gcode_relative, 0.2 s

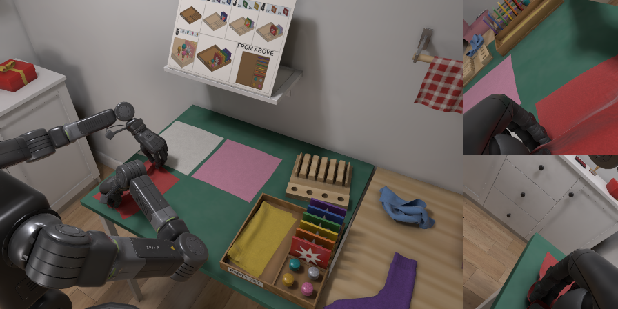R 348 63 16, 0 5 -100, -1 100 5, 0, tips 16 42 122, 21 56 125, 4 58 125, -12 52 122, -27 55 109. L 559 58 31, 0 -5 -100, 0 100 -5, 0, tips 14 -44 122, 21 -56 126, 4 -56 124, -12 -50 122, -28 -53 109. Base. Camera -120 -715 956, 63 40 -67, 52 -86 -3

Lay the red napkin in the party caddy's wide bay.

T1 G91 G1 X0.4 Y-0.5 Z3.9
T2 G91 G1 X-0.2 Y-0.1 Z2.4
